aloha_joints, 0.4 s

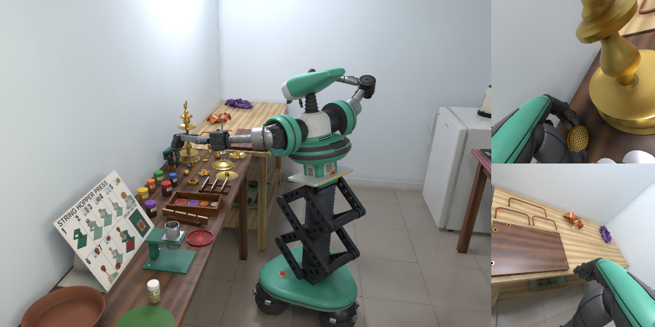R joints 3 114 22 111 98 -61 32, 515 -339 1066, 0 0 -100, 100 0 0, 96, tips 15 -12 123, 21 106 124, 4 106 125, -13 107 122, -28 104 102. L joints 90 41 -92 40 87 -39 9, 730 421 795, 3 0 -100, -99 -12 -3, 38, tips 15 -15 125, 24 -67 125, 6 -68 125, -10 -40 65, -22 -39 59. Torso joints 193. Base. Camera -1210 1427 1748, 72 -57 -41, -62 -78 0
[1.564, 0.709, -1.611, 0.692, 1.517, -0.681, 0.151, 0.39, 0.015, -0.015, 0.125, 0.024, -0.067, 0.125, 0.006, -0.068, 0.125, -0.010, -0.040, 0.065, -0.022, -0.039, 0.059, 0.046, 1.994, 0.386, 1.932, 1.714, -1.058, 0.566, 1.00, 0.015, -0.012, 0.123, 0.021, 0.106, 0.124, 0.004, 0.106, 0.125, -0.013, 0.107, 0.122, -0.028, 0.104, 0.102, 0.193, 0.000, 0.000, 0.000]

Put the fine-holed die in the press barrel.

[1.582, 0.728, -1.615, 0.727, 1.499, -0.694, 0.176, 0.22, 0.016, -0.035, 0.122, 0.023, -0.059, 0.123, 0.005, -0.060, 0.122, -0.010, -0.040, 0.061, -0.021, -0.040, 0.055, 0.047, 1.994, 0.386, 1.932, 1.714, -1.059, 0.566, 1.00, 0.015, -0.012, 0.123, 0.021, 0.106, 0.124, 0.004, 0.106, 0.125, -0.013, 0.107, 0.122, -0.028, 0.104, 0.102, 0.193, 0.000, 0.000, 0.000]
